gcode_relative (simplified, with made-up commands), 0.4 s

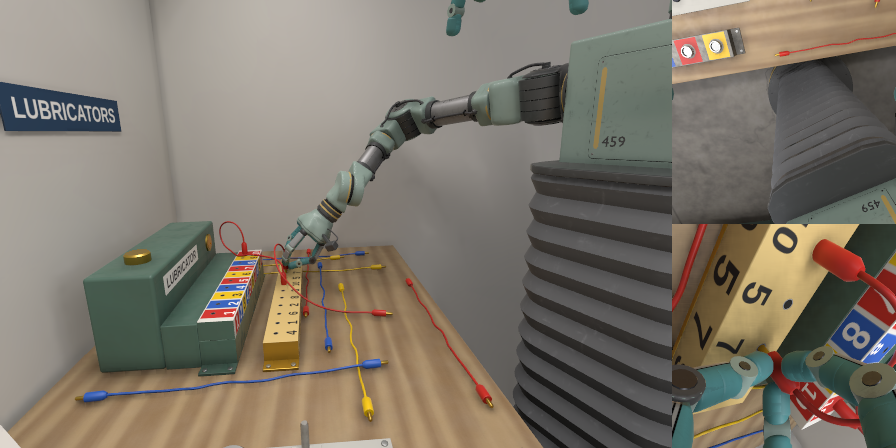R 504 -552 75, 63 -24 -74, 70 -25 67, 11, tips 0 -17 147, 12 0 144, -12 1 144. L 382 -23 518, 0 0 -100, 0 -100 0, 142, tips 0 82 147, 71 -41 147, -71 -41 147. Base. Camera 761 344 384, -39 -89 -23, -91 41 -3

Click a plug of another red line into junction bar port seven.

T1 G91 G1 X-0.9 Y0.2 Z-6.6 A0.0 B0.0 C0.0 S0.0
